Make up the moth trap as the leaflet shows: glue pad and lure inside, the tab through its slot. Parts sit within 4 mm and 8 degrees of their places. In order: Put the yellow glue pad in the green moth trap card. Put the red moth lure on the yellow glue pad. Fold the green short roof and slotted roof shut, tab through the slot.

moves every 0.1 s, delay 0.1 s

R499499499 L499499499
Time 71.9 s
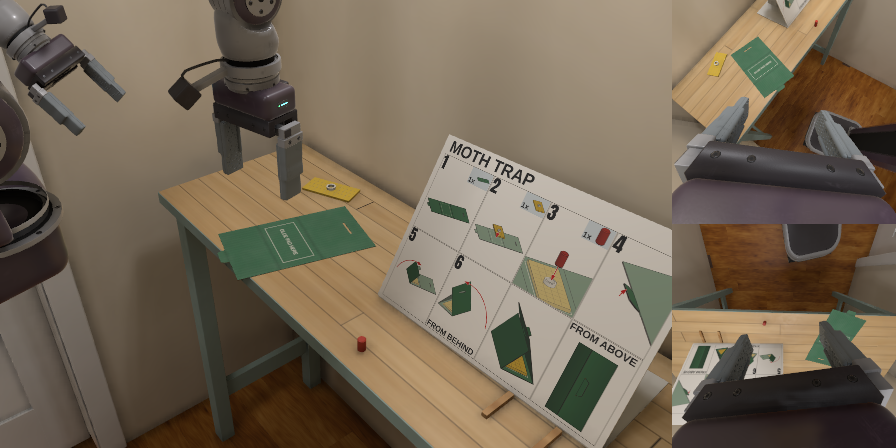C534 R475596420500600500423500564094e440484395 L401601488566573484459518411094e354494474

B504501497
B515504490
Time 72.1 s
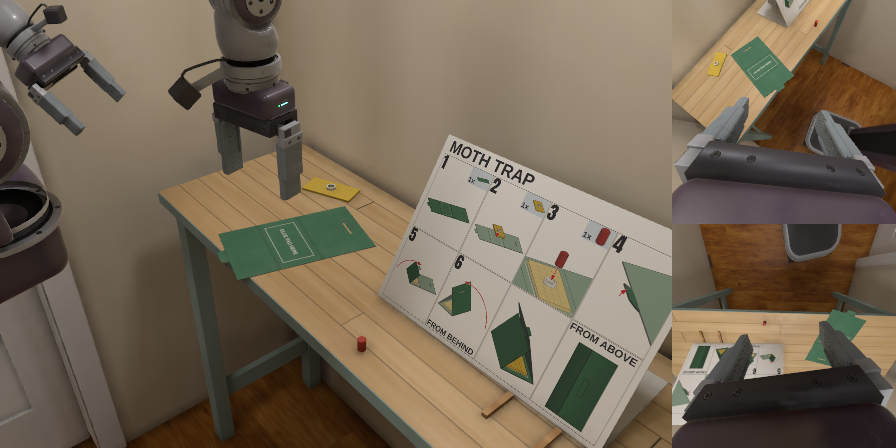C534 R475596420500600500423500564094e440484395 L401601488566573484459518411094e354494474

B529508480
B542512470
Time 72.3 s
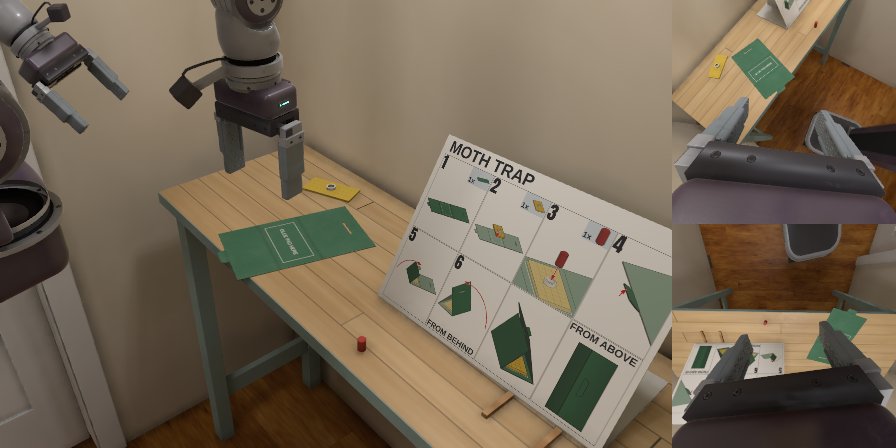C534 R477595421500600501425500566094e443484399 L405600491566573483456519412094e359493480

B551514464
B557515460
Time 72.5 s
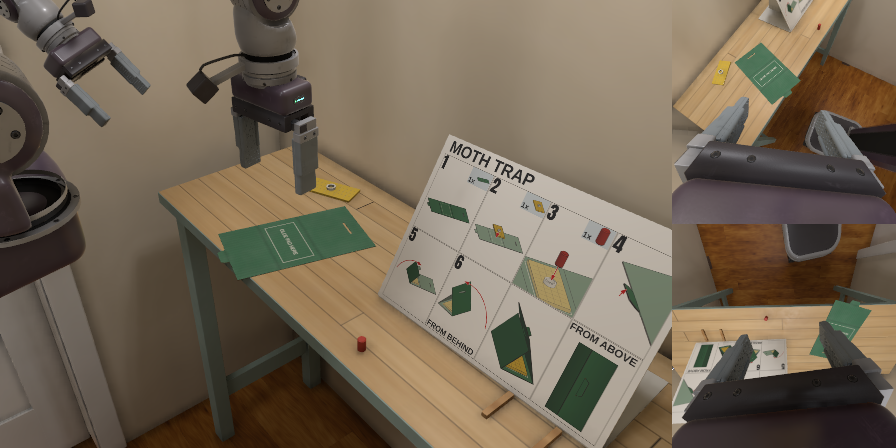C534 R484595426500600500428500570094e447484405 L415600500565573479452519414094e368494490

B558514460
B553513463
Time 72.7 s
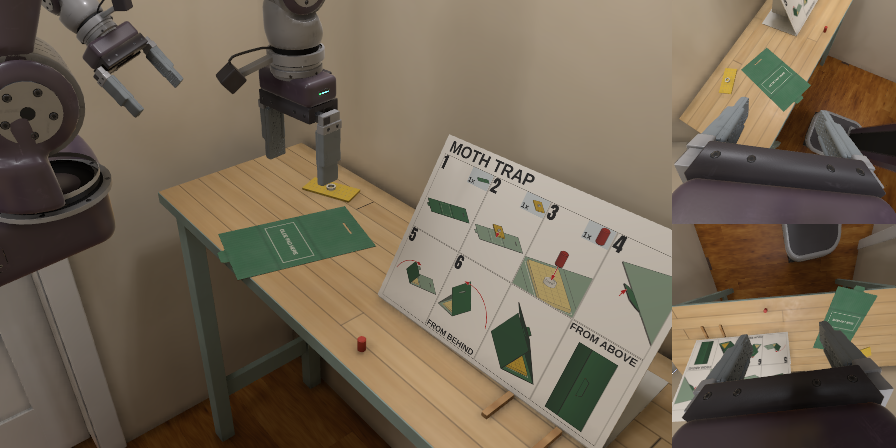C534 R491596432500600500433500574094e453484411 L427601509563573475447518417094e379493501

B544512469
B533509477
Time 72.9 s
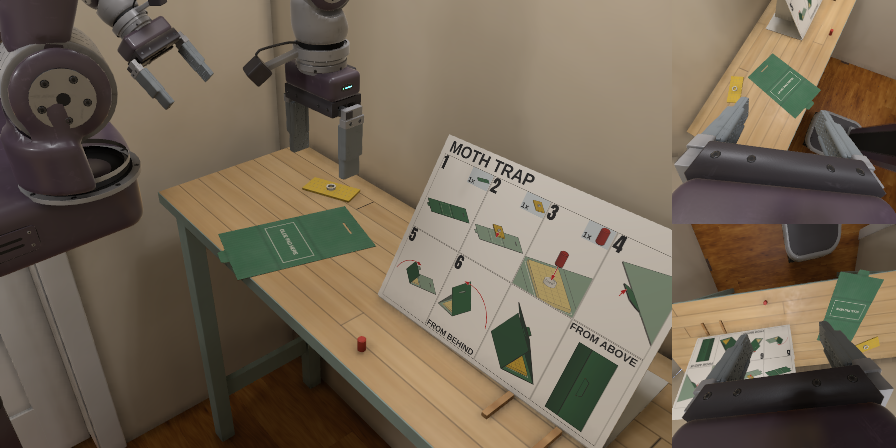C534 R496596435499600500435500576094e456484414 L435601515562573473443518419094e384493506

B519505487
hold
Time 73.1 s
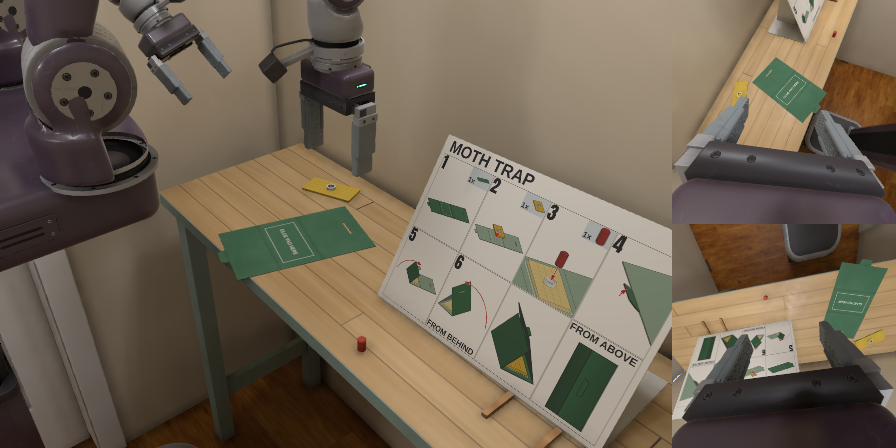C534 R500596437499600500438500578094e460483418 L442601518561573471441518421094e392493513

hold
hold
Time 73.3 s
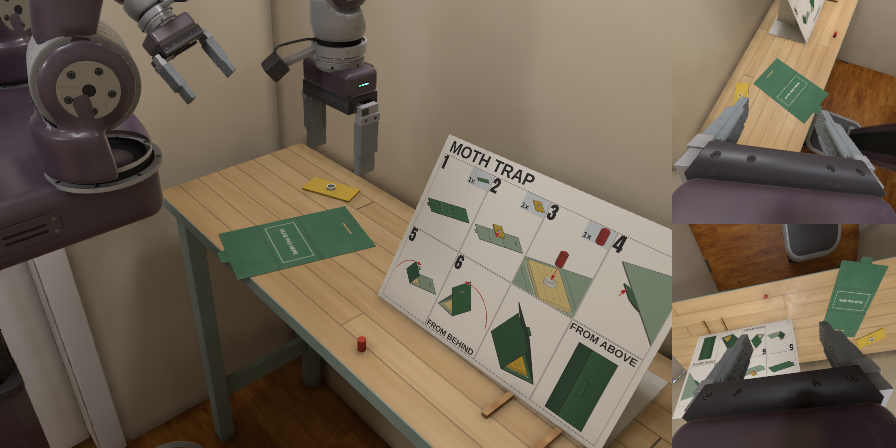C534 R500595436500600500438500578094e460483418 L442601518561573471441518421094e392493514

hold
hold
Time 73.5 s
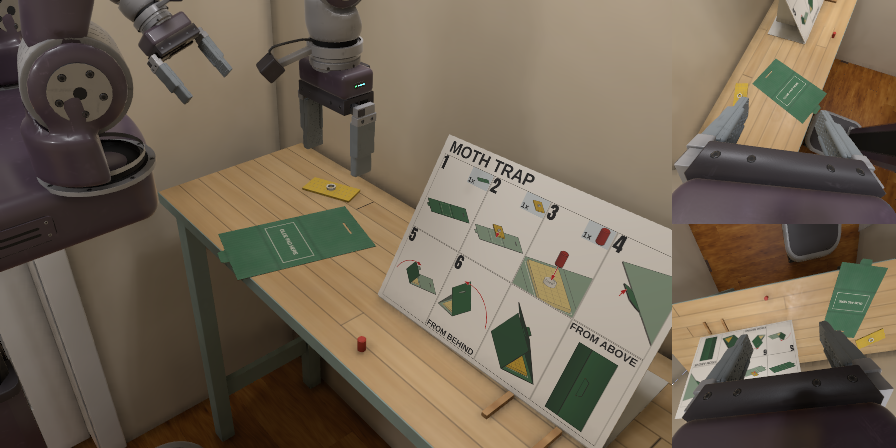C534 R499595435500600500438500578094e460484419 L441600517562573471441519421094e393493514

hold
hold
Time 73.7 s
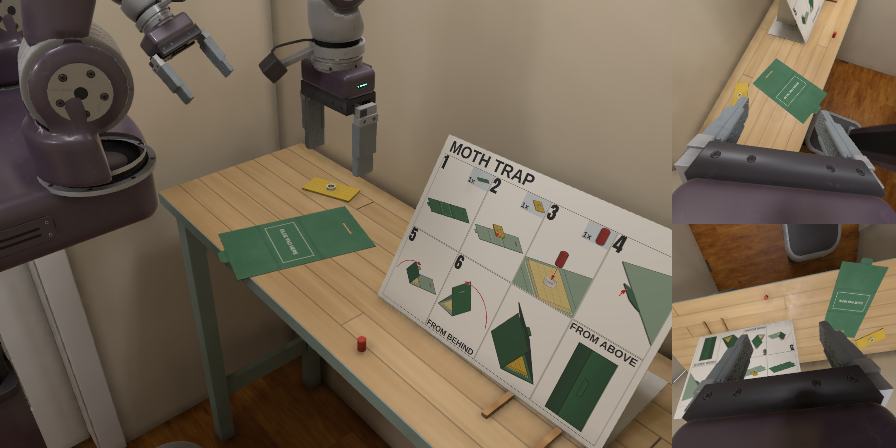C534 R500596436500600500438500578094e460484419 L442601518561573471441518421094e393494514

hold
hold
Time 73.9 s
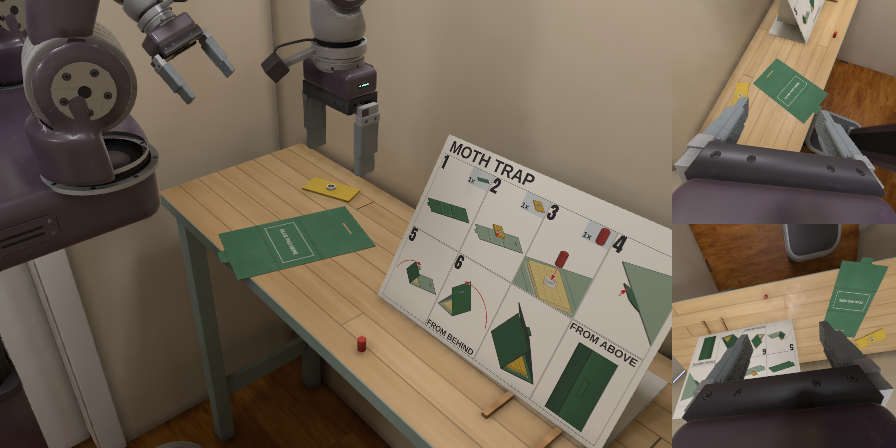C534 R500596436500600500438500578094e460484419 L442601518561573471441518421094e393493514

R499505497501507503460 L506502506500500500482
R501512495501515506460 L515506516499500500500
